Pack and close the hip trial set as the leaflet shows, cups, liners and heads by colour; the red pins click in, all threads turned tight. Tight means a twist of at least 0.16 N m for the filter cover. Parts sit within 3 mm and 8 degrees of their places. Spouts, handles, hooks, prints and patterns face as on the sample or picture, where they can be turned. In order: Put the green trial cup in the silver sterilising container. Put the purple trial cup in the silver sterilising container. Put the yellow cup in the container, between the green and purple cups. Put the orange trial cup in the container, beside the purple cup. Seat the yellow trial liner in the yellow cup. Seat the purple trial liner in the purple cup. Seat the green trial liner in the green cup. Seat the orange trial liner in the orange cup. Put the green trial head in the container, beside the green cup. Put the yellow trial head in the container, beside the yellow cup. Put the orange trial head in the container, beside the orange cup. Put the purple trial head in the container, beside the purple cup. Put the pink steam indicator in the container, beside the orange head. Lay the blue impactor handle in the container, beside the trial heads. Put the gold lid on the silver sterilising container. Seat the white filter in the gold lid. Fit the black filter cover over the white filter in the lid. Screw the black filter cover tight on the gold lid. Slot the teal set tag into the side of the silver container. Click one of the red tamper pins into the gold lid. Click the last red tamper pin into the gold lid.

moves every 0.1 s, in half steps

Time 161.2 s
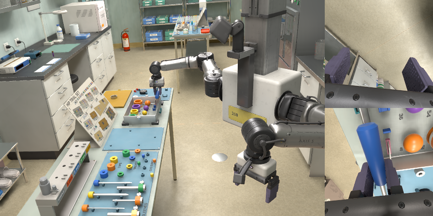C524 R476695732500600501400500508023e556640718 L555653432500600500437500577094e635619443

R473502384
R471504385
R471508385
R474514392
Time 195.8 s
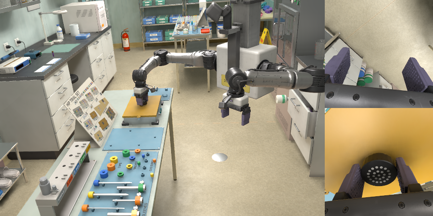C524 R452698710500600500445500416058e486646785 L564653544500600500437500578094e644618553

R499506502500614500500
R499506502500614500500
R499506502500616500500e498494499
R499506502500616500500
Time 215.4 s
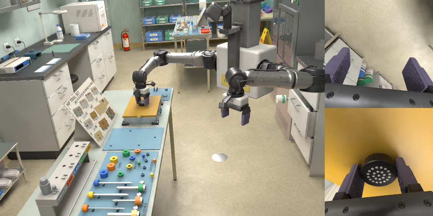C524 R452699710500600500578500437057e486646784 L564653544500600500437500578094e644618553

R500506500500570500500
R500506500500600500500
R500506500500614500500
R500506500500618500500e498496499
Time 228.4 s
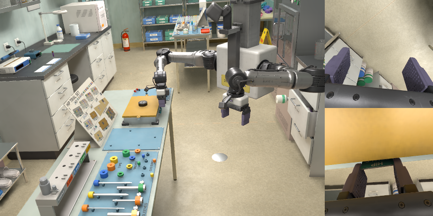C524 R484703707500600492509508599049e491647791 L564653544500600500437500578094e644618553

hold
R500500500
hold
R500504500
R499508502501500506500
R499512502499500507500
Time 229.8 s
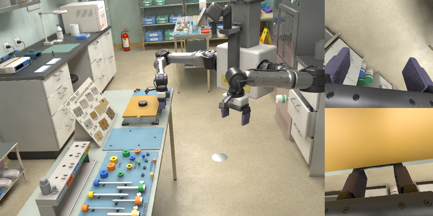C524 R484707707497600499509501600049e489648789 L564653544500600500437500578094e644618553

hold
hold
hold
R500508500
R498514499
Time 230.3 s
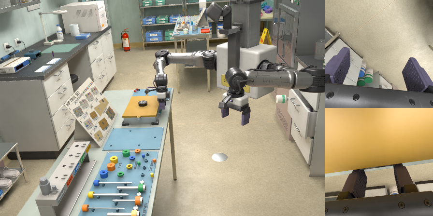C524 R484707707497600500509501600049e489648788 L564653544500600500437500578094e644618553

R498512499
hold
hold
R500502500500500500510
R500502500502500501509
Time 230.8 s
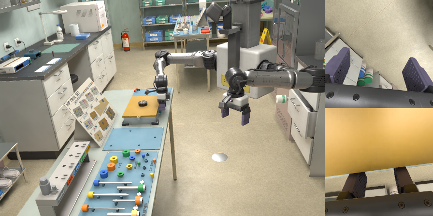C524 R484708707497600500509500600049e488649788 L564653544500600500437500578094e644618553

hold
hold
hold
hold
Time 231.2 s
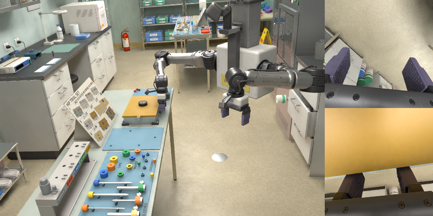C524 R484709707497600500509500600058e488649788 L564653544500600500437500578094e644618553

R500488500
R502468501
R501442506498498499480
R496420515498492499500
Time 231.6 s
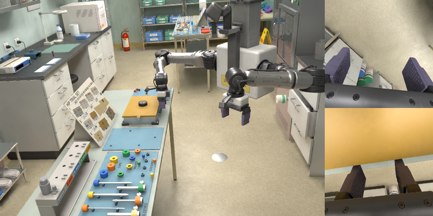C524 R484703707497600500508500600050e489647789 L564653544500600500437500578094e644618553

R485422542500480500500
R467444573500464500500
R456468598501452498500
R451484607501448498500
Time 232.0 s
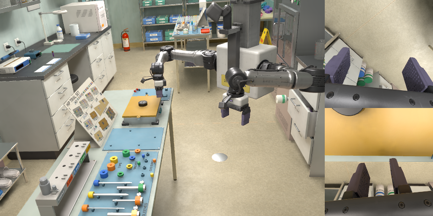C524 R478690720498600499486501599038e498643801 L564653544500600500437500578094e644618553

R451494607501446498500
R449498605500446500500
R448500607502446501500
R448500607502446501500e551498538
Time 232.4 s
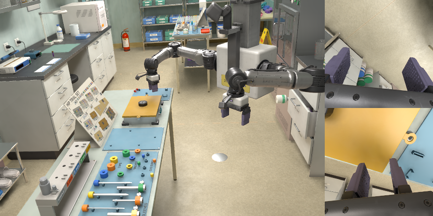C524 R468689742498600499450501587038e512641812 L564653544500600500437500578094e644618553

R448500607501444498500e545504531
R448500607501444498500
R450500608502446501500
R449500605502446501500
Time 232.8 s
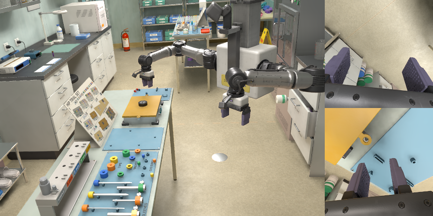C524 R458689765500600498421501562038e521641818 L564653544500600500437500578094e644618553

R449500605502446501500
R448500604503446500500
R447502606502444501500e496504499
R448506604502444501500e491506495
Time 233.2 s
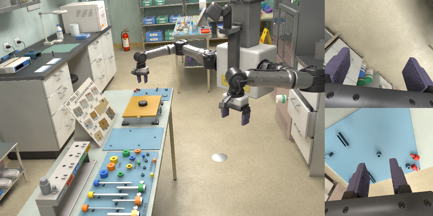C524 R447689787500600499404501528038e523640819 L564653544500600500437500578094e644618553

R448516604502446501500e483506492
R449528603503448500500
R452540592502452501500
R459552580502458501500
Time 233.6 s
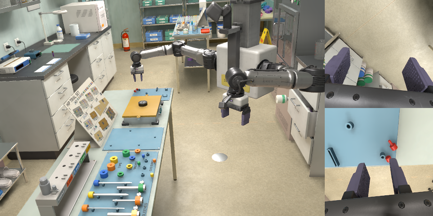C524 R437694808501600499400500492038e518641816 L564653544500600500437500578094e644618553

R467560563502466501500
R476558543502476501500
R483548525502484501500
R490534513
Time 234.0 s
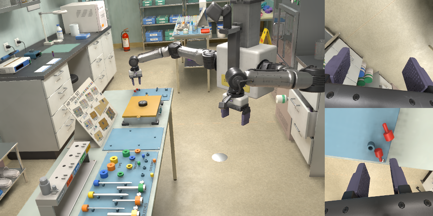C524 R433706818500600499404500474038e512642812 L564653544500600500437500578094e644618553

R495518506502496501500
R499508502
R500502500
hold
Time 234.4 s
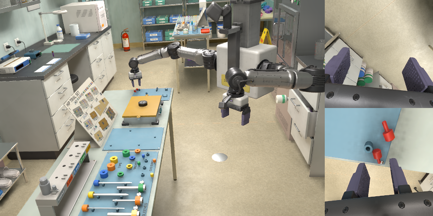C524 R432708819500600500404500472038e511643812 L564653544500600500437500578094e644618553

hold
R500512500500498500500
R500524500500496500500
R500530500
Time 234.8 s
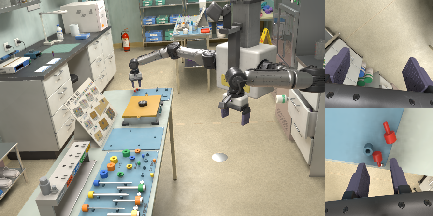C524 R432711819500600500404500470038e511643811 L564653544500600500437500578094e644618553

R498526499
R498522499
R498514499
R502508501
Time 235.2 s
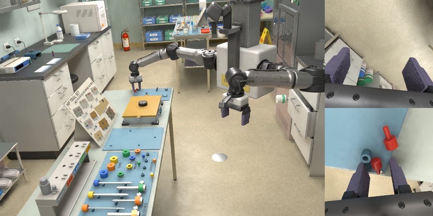C524 R432715819500600500405500470038e509644810 L564653544500600500437500578094e644618553

hold
hold
R500500500500500500462
hold
hold
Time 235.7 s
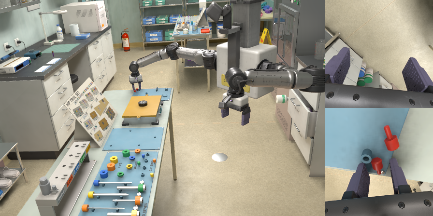C524 R432715819500600500405500470038e509644810 L564653544500600500437500578094e644618553

hold
hold
hold
hold
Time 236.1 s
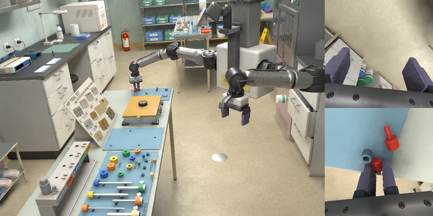C524 R432715819500600500405500470015e509644810 L564653544500600500437500578094e644618553

hold
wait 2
R500482500
R501462498
R511438493500504500500
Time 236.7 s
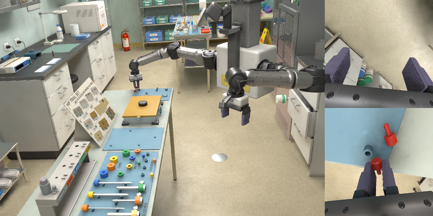C524 R432710819500600500404500470015e511643811 L564653544500600500437500578094e644618553

R522428485500510500500
R545444472500522500500e554494538
R562474460500530500500
R565516457498530499500
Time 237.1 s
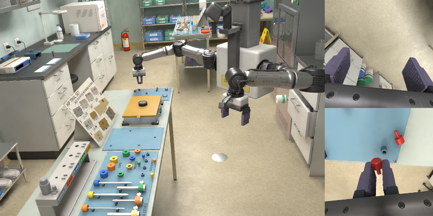C524 R442701812499600501401499486015e521641818 L564653544500600500437500578094e644618553

R553548466498524499500
R532562479498516499500
R516558490
R505544497
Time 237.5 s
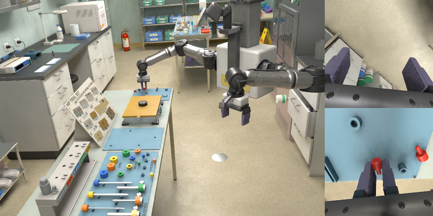C524 R448713808500600500400500496015e525641820 L564653544500600500437500578094e644618553

R500530500
R499516502
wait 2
R501500498500500500510
hold
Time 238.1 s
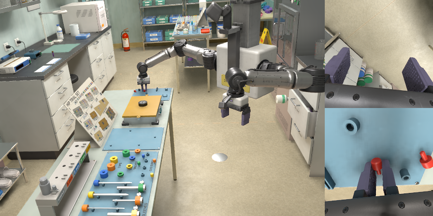C524 R448715808500600500400500496015e524641819 L564653544500600500437500578094e644618553

R500500500
hold
hold
hold
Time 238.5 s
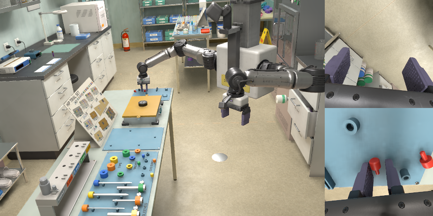C524 R448715809500600500400500496025e524641819 L564653544500600500437500578094e644618553

R500496500
R500480500501500498500
R500462500507500501513
R500454497527500501500
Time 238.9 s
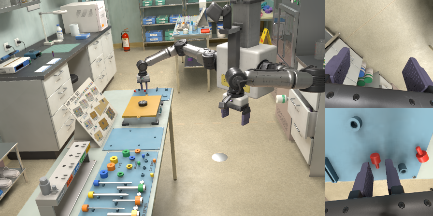C524 R448710809500600504400500496025e525640820 L564653544500600500437500578094e644618553

R501458496549502503500e492492497
R499472492564500503500e479494488
R499486492569500504500e462500480
R499494492567500502500
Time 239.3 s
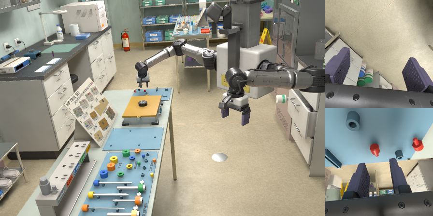C524 R448705807498589546400500496038e521639818 L564653544500600500437500578094e644618553

R501496493562500503500
R499498494550500501500
R499498494539500503500
R500498497527500501500
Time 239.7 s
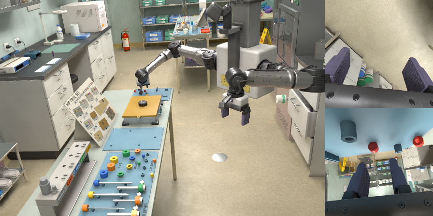C524 R448705806497570571400500496038e513640813 L564653544500600500437500578094e644618553

R501498498517500501500
hold
R500500500503500500500
hold
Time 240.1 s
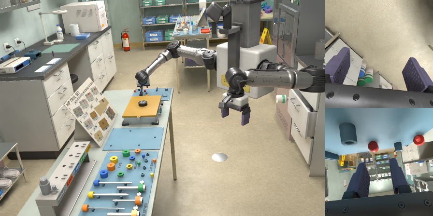C524 R448705806497564577400500496038e511641812 L564653544500600500437500578094e644618553

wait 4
R502500501
hold
hold
hold
R501512498
R503524500
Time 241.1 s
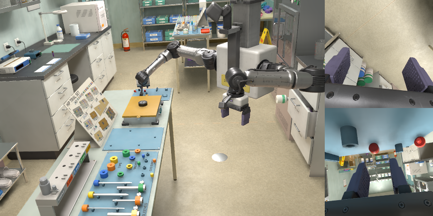C524 R448705806497564577400500496038e511641812 L564653544500600500437500578094e644618553

R504530501
R503528500
R500522500
R498516499500498500500
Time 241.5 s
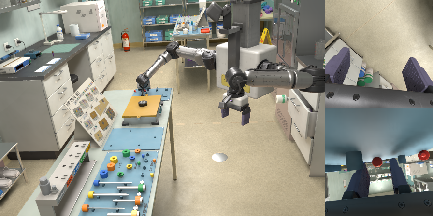C524 R449711806497564577400500496038e510642811 L564653544500600500437500578094e644618553

R500508500
hold
hold
R500500500500500500462
hold
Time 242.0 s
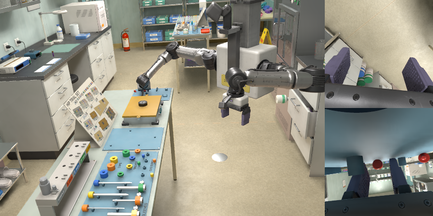C524 R449712806496564577400500495038e510642810 L564653544500600500437500578094e644618553

hold
hold
hold
hold
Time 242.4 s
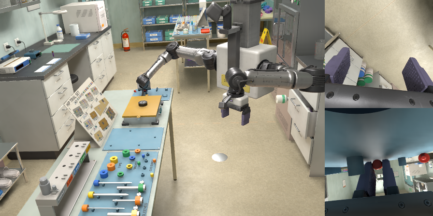C524 R449712806496564577400500495015e509642810 L564653544500600500437500578094e644618553

hold
hold
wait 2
R500480500
R501456496497502500500
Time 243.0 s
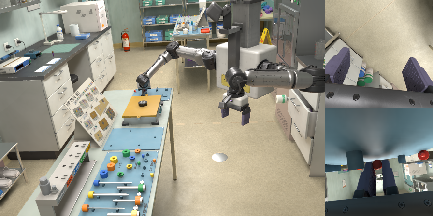C524 R449709806496564577400500495015e510642811 L564653544500600500437500578094e644618553

R501428483494510501500
R502412466490518500500
R506416438482528501500
R508430417473538502500
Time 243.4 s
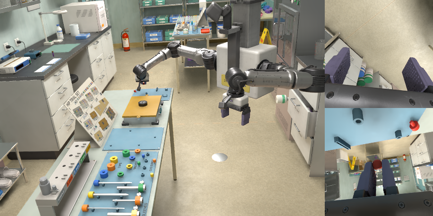C524 R450693797506572569400499510015e512640812 L564653544500600500437500578094e644618553

R507454411472540503500
R506474415476538504500
R505486420478536505500
R506492405474542510500
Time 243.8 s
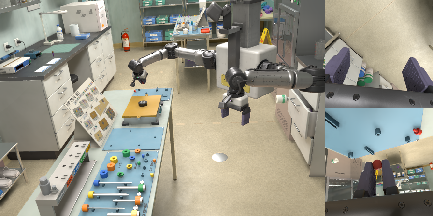C524 R451688781519582555406500533015e506642807 L564653544500600500437500578094e644618553

R504498388468550515500
R504502376467556519500
R504504373467558522500
R504504373470558525500
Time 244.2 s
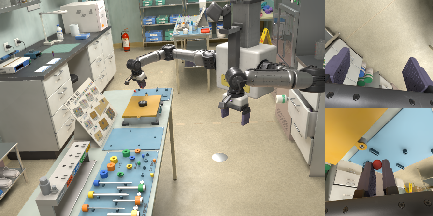C524 R451688754522595524428499569015e500643802 L564653544500600500437500578094e644618553

R501504373472558529500
R498502374475558531500
R499502376478558534500
R499502376483558538500
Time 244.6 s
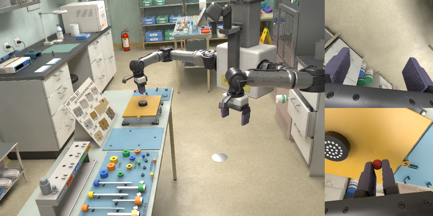C524 R451688729504600502462500593015e495644797 L564653544500600500437500578094e644618553

R498502378487556538500e465524451
R496500379490556538500e456528437
R495500381494556539500e450528422
R497498382499558540500e444524400
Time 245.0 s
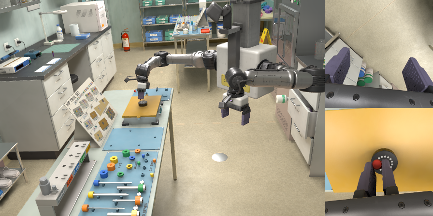C524 R450688704477597501501499600015e486649785 L564653544500600500437500578094e644618553

R498498383502558540500e444520381
R498498386504558539500e448514366
R499500389510556539500
R499506395514554534500e467504343
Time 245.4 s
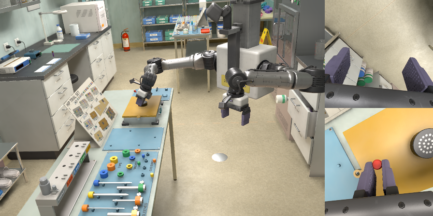C524 R450688681456587520541500591015e475653758 L564653544500600500437500578094e644619553

R502510402516550531500e478480347
R503516423513540526500e490470374
R502522446511530519500e499478402
R502526471505518509500e502490443
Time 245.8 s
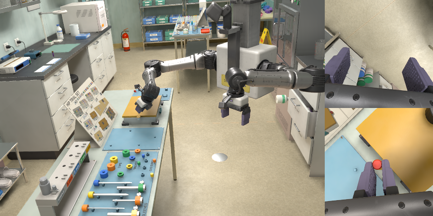C524 R450691667451578539562500578015e472649731 L564653544500600500437500578094e644618553

R502524488e502496476
R498516499e500494497
Re500498500
hold
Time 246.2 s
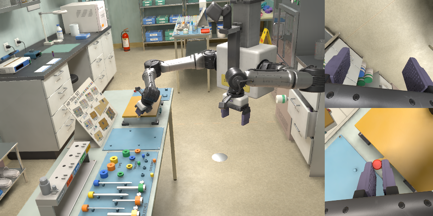C524 R450694666451577541565500576015e472648728 L564653544500600500437500578094e644618553

hold
R502508504
R502514507e499492502
R502520504e499490502
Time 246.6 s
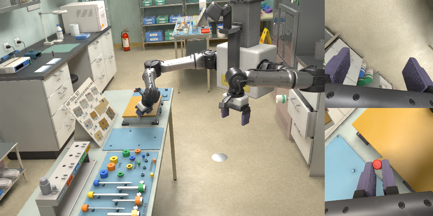C524 R450696667451577541565500576015e472648728 L564653544500600500437500578094e644618553

R500518500e500492497
R500516500e501496493
R500514500e501494493
Re500492497
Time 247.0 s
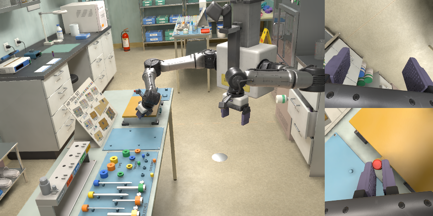C524 R450699667451577541565500576015e472646728 L564653544500600500437500578094e644618553

hold
hold
hold
hold
hold
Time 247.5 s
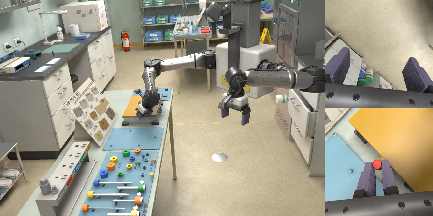C524 R450699667451577541565500576015e472646728 L564653544500600500437500578094e644618553

R500506500
R500512500
R500516500
R500514500
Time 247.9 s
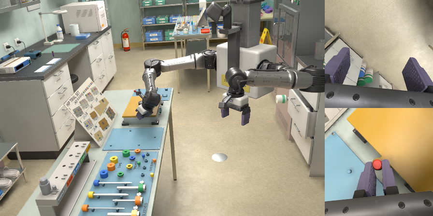C524 R450701667451577541565501576015e472647727 L564653544500600500437500578094e644618553

R502514501
R502516501
R502518501
R502516501
R502512501
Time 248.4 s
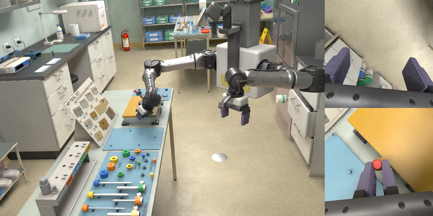C524 R450701667450576542565501576015e472647727 L564653544500600500437500578094e644618553

R502506501
R503502500
R503500500500500497500
hold
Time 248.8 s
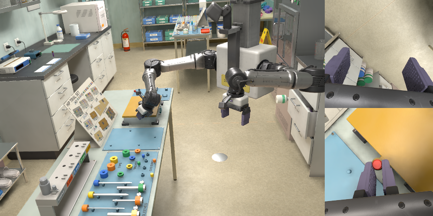C524 R450701667451577542565500576015e472647727 L564653544500600500437500578094e644618553

hold
R500498500
hold
hold
R500498500
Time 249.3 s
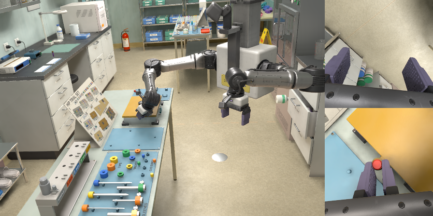C524 R450701667451577542565500576015e472647727 L564653544500600500437500578094e644618553

hold
hold
R500500500500500500510
R500500500500500500508
hold
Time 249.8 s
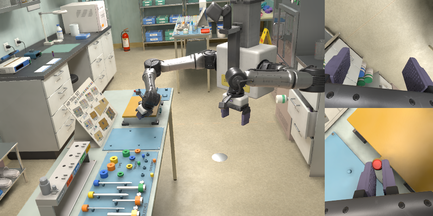C524 R450700667451577542565500576018e472647727 L564653544500600500437500578094e644618553

hold
R499498502
R483480515
R470464525
